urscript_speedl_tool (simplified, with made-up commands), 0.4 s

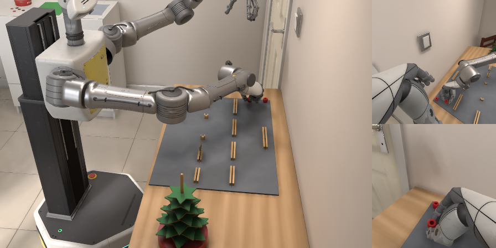R 270 861 1498, -1 87 50, 100 0 2, 7, tips 16 34 134, 17 67 135, 7 48 73, -11 43 65. L 215 544 1656, -28 90 -32, -74 0 67, 104, tips 9 10 133, 25 -112 135, 6 -113 135, -11 -113 131. Base. Camera 893, 0 55 83, 100 1 0

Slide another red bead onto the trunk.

right: speedl(in_tool([-0.093, -0.068, -0.171, -0.20, 0.00, 0.30]), a=5)
right: rq_move(255)
right: set_thumb([0.000, 0.000, 0.000])
right: set_index([0.000, 0.000, 0.000])
right: set_middle([0.000, 0.000, -0.006])
right: set_ring([0.000, 0.002, -0.006])
left: speedl(in_tool([0.001, 0.000, 0.000, 0.00, 0.00, 0.00]), a=5)
left: rq_move(0)
left: set_thumb([0.000, 0.000, 0.000])
left: set_index([0.000, 0.000, 0.000])
left: set_middle([0.000, 0.000, 0.000])
left: set_ring([0.000, 0.000, 0.000])
set_base([0.000, 0.000, 0.000])
